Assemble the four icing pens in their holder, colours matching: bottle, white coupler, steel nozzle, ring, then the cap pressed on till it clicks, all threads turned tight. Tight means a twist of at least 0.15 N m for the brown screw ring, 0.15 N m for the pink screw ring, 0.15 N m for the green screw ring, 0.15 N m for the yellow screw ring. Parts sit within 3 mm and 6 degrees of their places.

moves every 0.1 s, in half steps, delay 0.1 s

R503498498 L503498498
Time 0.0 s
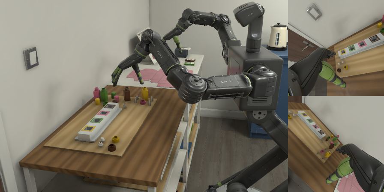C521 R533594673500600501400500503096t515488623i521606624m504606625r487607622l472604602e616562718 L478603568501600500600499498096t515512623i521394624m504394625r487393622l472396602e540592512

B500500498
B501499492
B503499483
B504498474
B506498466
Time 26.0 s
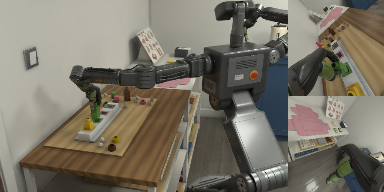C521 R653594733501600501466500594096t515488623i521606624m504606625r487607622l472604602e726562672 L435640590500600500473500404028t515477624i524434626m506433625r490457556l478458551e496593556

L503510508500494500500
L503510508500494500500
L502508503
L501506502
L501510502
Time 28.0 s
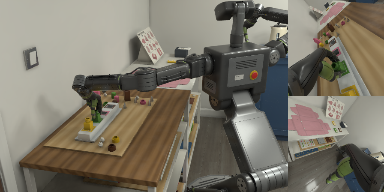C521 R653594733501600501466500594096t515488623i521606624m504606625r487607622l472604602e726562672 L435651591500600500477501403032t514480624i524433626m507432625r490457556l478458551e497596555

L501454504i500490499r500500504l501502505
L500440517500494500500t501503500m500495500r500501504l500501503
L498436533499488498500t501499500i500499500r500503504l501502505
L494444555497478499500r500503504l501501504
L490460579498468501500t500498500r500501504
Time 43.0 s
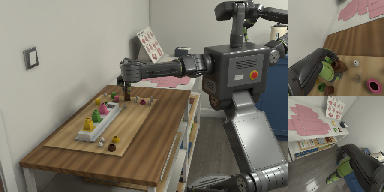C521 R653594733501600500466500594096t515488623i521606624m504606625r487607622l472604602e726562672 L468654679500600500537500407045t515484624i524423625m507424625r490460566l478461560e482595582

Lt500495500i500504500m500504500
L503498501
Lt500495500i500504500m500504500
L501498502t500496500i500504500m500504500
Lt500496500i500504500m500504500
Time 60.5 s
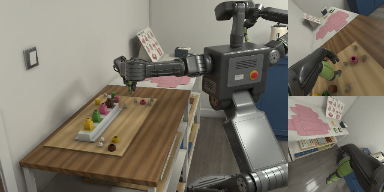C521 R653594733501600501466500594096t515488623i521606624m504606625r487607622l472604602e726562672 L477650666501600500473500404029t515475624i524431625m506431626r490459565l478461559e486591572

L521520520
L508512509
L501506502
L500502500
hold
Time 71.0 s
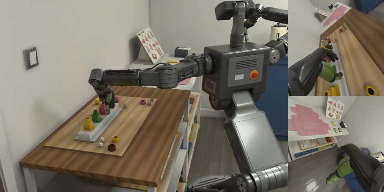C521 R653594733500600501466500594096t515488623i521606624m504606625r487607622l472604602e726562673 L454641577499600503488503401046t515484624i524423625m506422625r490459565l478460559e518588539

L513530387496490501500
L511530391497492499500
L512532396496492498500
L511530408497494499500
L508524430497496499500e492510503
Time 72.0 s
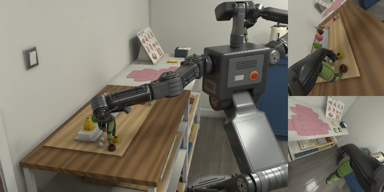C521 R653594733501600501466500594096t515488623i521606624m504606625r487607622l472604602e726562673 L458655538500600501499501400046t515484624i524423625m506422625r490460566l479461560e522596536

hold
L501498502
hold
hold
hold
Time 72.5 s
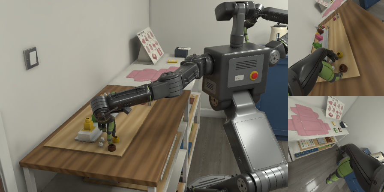C521 R653594733501600501466500594096t515488623i521606624m504606625r487607622l472604602e726562673 L458655537500600501499501400046t515484624i524423625m506422625r490460566l479461560e522596536

L503512501
L503528501
L503536501
L501534502
L499530503
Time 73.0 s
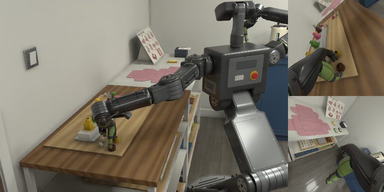C521 R653594733501600501466500594096t515488623i521606624m504606625r487607622l472604602e726562672 L459661537500600501499501400046t515484624i524423625m506422625r490460566l479461560e522599536

L499524503
L501514502
hold
hold
hold
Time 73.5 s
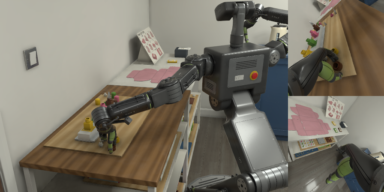C521 R653594733501600501466500594096t515488623i521606624m504606625r487607622l472604602e726562673 L458666537500600501499501400046t515484624i524423625m506422625r490460566l479461560e521603536

Lt500495500i500504500m500504500
L502498503
Lt500495500i500504500m500504500
Lt500496500i500504500m500504500
Lt500496500i500504500m500504500
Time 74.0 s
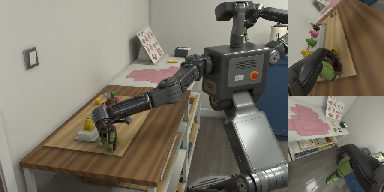C521 R653594733501600501466500594096t515488623i521606624m504606625r487607622l472604602e726562672 L459666537500600501499501400037t515479624i524427625m506427625r490460566l479461560e522602536

Lt500496500m500504500
Lt500496500i500504500m500504500
Lt500501500m500501501
Lt500501500i500504500m500499500
Lt500494499i500501500m500502499l500500499
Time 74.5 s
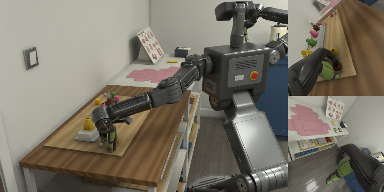C521 R653594733501600501466500594096t515488623i521606624m504606625r487607622l472604602e726562672 L459666537500600501499501400031t515477625i524432625m506430626r490460566l479461560e522602536

Lt501484496i499503499m500506498r500500498l500500498
Lt502482496i499504499m500507498r500500497l501500497
L499486506i499506498r500500497
L498466511i499507498m500508497r500500497l501499497
L499452527t501486496i499508498m500509497r500500497
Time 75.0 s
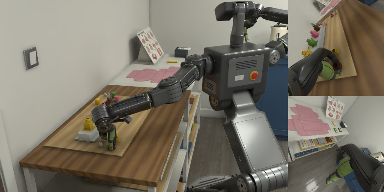C521 R653594733501600501466500594096t515488623i521606624m504606625r487607622l472604602e726562672 L458664538500600501499501400028t516473624i523431625m506430625r490460563l479461557e522602536

Re503502501 L497446550t501485496r500500497l500500498e514462493
L494450569r500500497l500500498e514462495
L492456585t501484496l500500498e506466498
L491460593m499509497r500499497l500499498e498474501
L489460602500500500500t501483495l500499498
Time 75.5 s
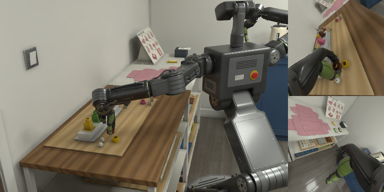C521 R653594733501600501466500594096t515488623i521606624m504606625r487607622l472604602e726562673 L456652554500600500499500400027t516473624i523432625m507431625r490460559l479460553e524593535

L489464606m499510497
L487464610t501482495i499508498r500499499l500499499
L488466607500484500500t501481495
L489468602500454500500i499509498m500511497r500499499l500499499e505460504
L493472589500430500500t501480494m500511496r500499499e523436502
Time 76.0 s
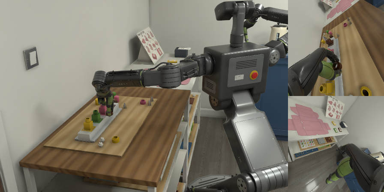C521 R653594733501600501466500594096t515488623i521606624m504606625r487607622l472604602e726562673 L453643582500600499508499400027t516473624i523432625m506431625r490459557l478459551e521587537

L494474577503418501500e526416509
L495478564501418502500e520398525
L496482551501426502500t500480494r499498499
L494486545501434502500e498388564
L496488537500446500500e492402570
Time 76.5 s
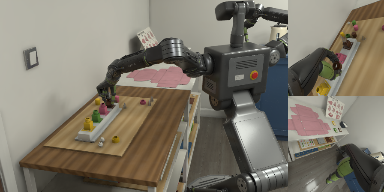C521 R653594733501600501466500594096t515488623i521606624m504606625r487607622l472604602e726562673 L451637600500600500570500429026t515473624i523432625m506431625r490457556l478458551e524563543

L497490528502458499500e490420572
L496492522503464501500e491428576
L497494521501466502500e490442574
L500492524500466500500e491464552
L499490527501462497500e491482533
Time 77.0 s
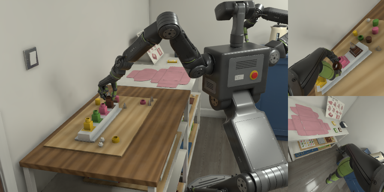C521 R653594733501600501466500594096t515488623i521606624m504606625r487607622l472604602e726563673 L450635607500600500591500459026t515473624i523432625m506431625r490457555l478458551e522541563

L495488528502456499500e488496518
L496488529501454502500e481512501
L494486533501452502500e473524492
L493482543500438500500e450540497
L494480555499424498500e425554514
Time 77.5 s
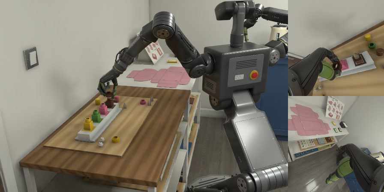C521 R653594733500600501466500594096t515488623i521606624m504606625r487607622l472604602e726562673 L449632615500600500600500500026t515473624i523432625m506431625r490457555l478458551e517541567

L490476564500418500500e417542551
L490478567500418500500e424524585
L494484559499434498500i500504499m500512496
L497488550499454498500
L500496532500472500500
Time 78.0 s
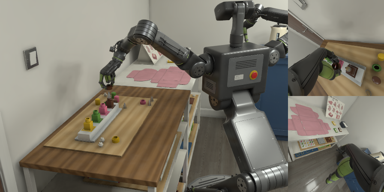C521 R653594733501600500466500594096t515488623i521606624m504606625r487607622l472604602e726563673 L447627632500600500578500562024t515472624i523436624m506430625r490457555l478458551e499550581

L501506512500488500500t500482494m500514495
L499508503500496500500
L501508502
L501506502
L502504499500500500500
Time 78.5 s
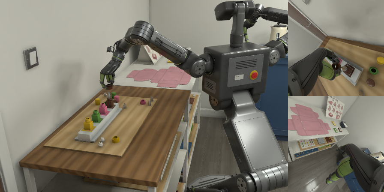C521 R653594733501600501466500594096t515488623i521606624m504606625r487607622l472604602e726563673 L447629635500600500572500570023t515471624i524436624m506429625r490457555l478458551e495552588

L500502500
L500502500
hold
hold
Lt499483495m500515494
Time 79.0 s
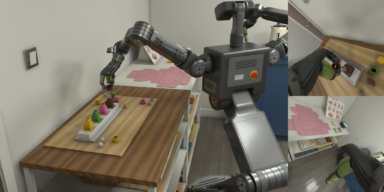C521 R653594733501600500466500594096t515488623i521606624m504606625r487607622l472604602e726563673 L447630635500600500572500570023t515471624i524436624m506429625r490457555l478458551e494553588

hold
hold
L499504503497500499500
L497512507493500497500
L494514509491500497500
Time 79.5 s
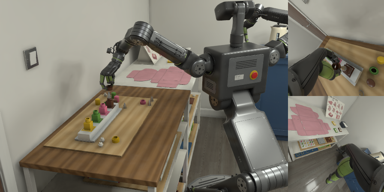C521 R653594733501600501466500594096t515488623i521606624m504606625r487607622l472604602e726563673 L446631635501600499572501570023t515472624i524437624m505430625r490457555l478458551e494553588

L494514509492500498500
L497516507494500499500
L501520502
L502520499
L502524499
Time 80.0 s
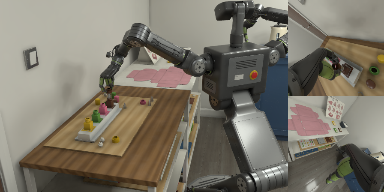C521 R653594733501600500466500594096t515488623i521606624m504606625r487607622l472604602e726563673 L445636636502600493572503569023t515472624i524437624m505430625r490457555l478458551e491555594

L500524500
L501522502
L501516502
L500510500
L502506499
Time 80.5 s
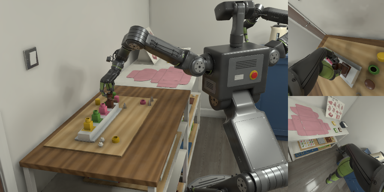C521 R653594733501600500466500594096t515488623i521606624m504606625r487607622l472604602e726563673 L445642636502600493572503570023t515472624i524437624m505430625r490457555l478458551e489558595

L502504499
hold
hold
hold
L501498502500508500500
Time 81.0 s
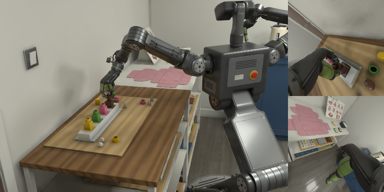C521 R653594733501600500466500594096t515488623i521606624m504606625r487607622l472604602e726563673 L445643636502600493572503570023t515472624i524437624m505430625r490457555l478458551e489559595

L504498502500518500500
L506498501500538500500e513486477
L506498501501558502500
L508496502501582502500e531474445
L511496502500602500500
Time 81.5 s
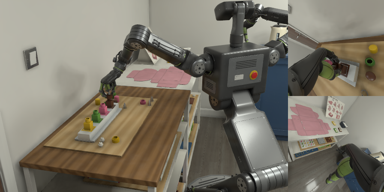C521 R653594733501600500466500594096t515488623i521606624m504606625r487607622l472604602e726563673 L446643636499600493591503541023t515472624i524437624m505430625r490457555l478458551e491557590

L512498499500608500500e549472433
L511498498501606502500e548474446
L511498498501592502500e539476464
L509498499500576500500e528472495
L506500498501568497500
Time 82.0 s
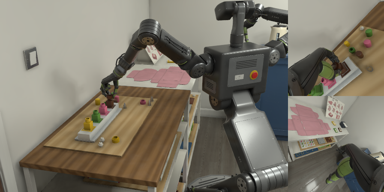C521 R653594733501600501466500594096t515488623i521606624m504606625r487607622l472604602e726562673 L448643636494600496587503452023t515472624i524437624m505430625r490457555l478458551e503549575

L503500498503560501500
L500498500502552503500e505456600
L503498501501546502500
L504498499501544497500
L503498498502546499500
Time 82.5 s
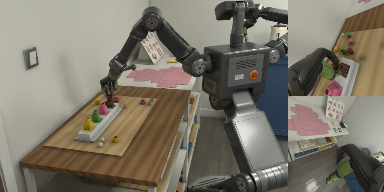C521 R653594733501600500466500594096t515488623i521606624m504606625r487607622l472604602e726562673 L449643635492600500553504415023t515472624i524437624m505430625r490457555l478458551e506538593

L501498497501568502500
L501500494501594502500
L499500491500606500500
L497500492502608499500t498483495i499501500m501516494
L498500494502598499500
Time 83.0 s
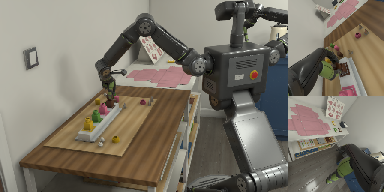C521 R653594733501600501466500594096t515488623i521606624m504606625r487607622l472604602e726562673 L449643633494600504479503402023t515472624i524437624m505430625r490457555l478458551e498545598

L498498497500580500500e462550519
L499498498500550500500
hold
L503498501502504499500
hold
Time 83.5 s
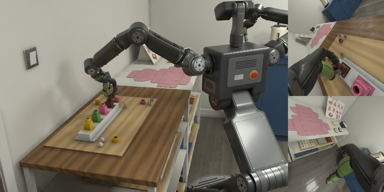C521 R653594733501600500466500594096t515488623i521606624m504606625r487607622l472604602e726563673 L448643632497600507435503424024t514472624i523437624m507429625r490457555l478458551e490555601

hold
L502498503500496500500t500485496m500514495
L502500503499490498500t500494499m500506498
L502500503499476498500t500501500i500499500m500499500
L501500504497458499500t500502500i500497500m500497500
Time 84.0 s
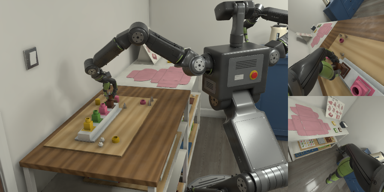C521 R653594733501600501466500594096t515488623i521606624m504606625r487607622l472604602e726562673 L448643632498600506439504421025t514473624i523437624m507429625r490457555l478458551e490555601

L500500507495430496500t501504500i500494500m500495500
L496496508494408494500t501509500i500488501m500492500r500502504l500501503e535452505
L494494506494408494500t501508500m500496500e536454510
L498496504497426495500m499500500r500502507l501502506e530464509
L499498503499458498500r500500504l501501504
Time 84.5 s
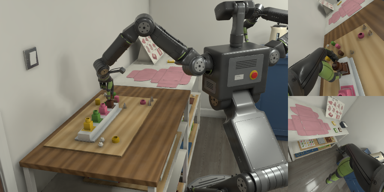C521 R653594733501600501466500594096t515488623i521606624m504606625r487607622l472604602e726562673 L447643634500600500504500400043t514482624i523425625m507422625r490459559l478459553e497545601

L500498500500486500500r500500504l500500503
Ll500500502
Lr500500502
L501498502t501494500i500505500m500506500r500501503l501501502
L499498503500504500500t501488500i500512500m500512500
